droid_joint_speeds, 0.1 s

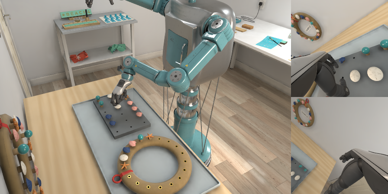R joints 114 33 -59 95 75 -111 55, 490 -171 534, 0 -1 -100, 100 0 0, 96, tips 15 -12 123, 21 106 124, 4 106 125. L joints 57 12 -74 87 15 -100 96, 513 71 77, 0 1 -100, -85 -53 0, 25, tips 16 -19 106, 16 -75 107, 7 -43 74. Torso joints 353. Base. Camera 838 1033 820, -37 -73 -57, -89 45 0

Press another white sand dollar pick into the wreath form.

[0.00, -0.01, 0.00, -0.01, 0.00, 0.00, 0.00, 0.00, 0.000, 0.000, 0.000, 0.000, 0.000, 0.000, 0.000, 0.000, 0.000, -0.04, -0.20, -0.05, -0.31, -0.08, 0.15, 0.04, 0.74, 0.000, 0.000, 0.000, 0.000, 0.000, 0.000, 0.000, 0.000, 0.000, 0.000, 0.000, 0.000, 0.00]
